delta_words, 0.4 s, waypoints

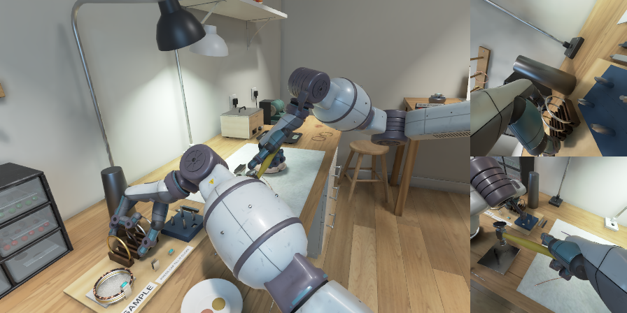R 117 314 621, 18 93 -33, -87 30 38, 0, tips 83 118 98, 32 59 91, 7 57 83. L -268 375 455, -44 81 -38, 86 26 -43, 44, tips 21 -13 153, 21 -102 154, 8 -54 88. Base. Camera 426, -2 38 93, 100 6 0

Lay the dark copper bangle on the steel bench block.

R up 1 tipaway 0t500499501i500500495m500501495 L up 5 close 15t501494500i501504500m500500497 B500500500
